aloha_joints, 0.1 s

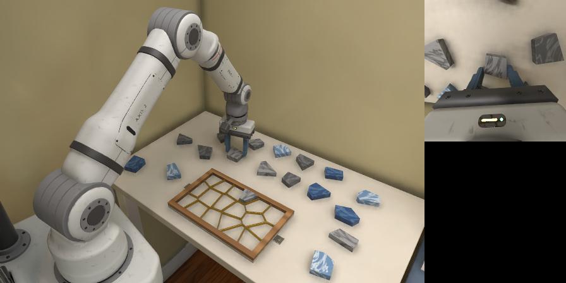R joints -16 50 90 0 40 -10, 635 169 25, 0 0 -100, -45 89 0, 52. Torso joints 556. Camera -22 -525 729, 51 64 -57, 77 -64 -3
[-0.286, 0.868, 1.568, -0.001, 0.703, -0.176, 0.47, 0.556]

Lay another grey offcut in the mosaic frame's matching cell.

[-0.286, 0.868, 1.567, -0.001, 0.704, -0.176, 0.38, 0.556]
